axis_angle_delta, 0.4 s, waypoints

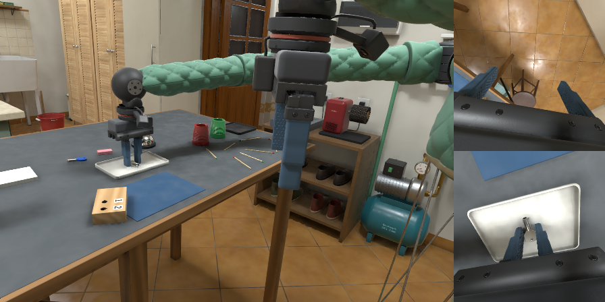R 1028 42 17, 0 0 -100, 60 80 0, 22. L 678 473 223, 0 0 -100, 0 100 0, 110. Camera 729 824 349, 5 -94 -34, -100 -7 7

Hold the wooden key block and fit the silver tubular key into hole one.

right position: 0.0 0.0 0.4; gripper: 1.7
left position: 0.0 0.0 0.0; rotation: -0.72 0.69 -0.10 0.1; gripper: 7.0
